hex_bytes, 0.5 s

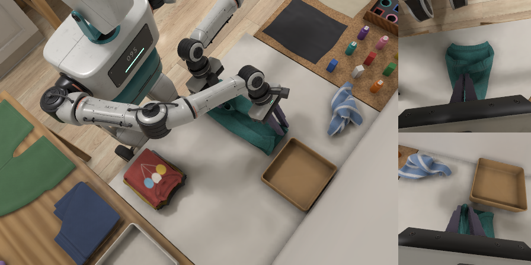R 182 1034 392, 44 85 -29, -56 0 -83, 22. L -29 1027 494, 29 93 -24, 63 0 77, 5. Base. Camera 1065, -9 93 35, 100 10 0

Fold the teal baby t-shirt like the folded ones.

7F09197D9800800800D347E86A27FC800800800D4B800800800
